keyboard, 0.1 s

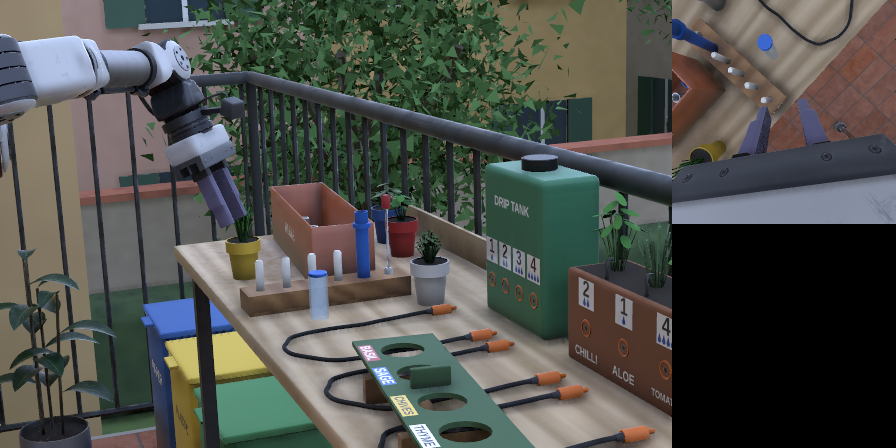R -163 314 1542, 38 92 -8, -30 4 -95, 35. Base. Camera 467, -1 21 98, 100 5 0

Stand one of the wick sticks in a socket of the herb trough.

> d7 f15 w10 k1 q1 l1 x7
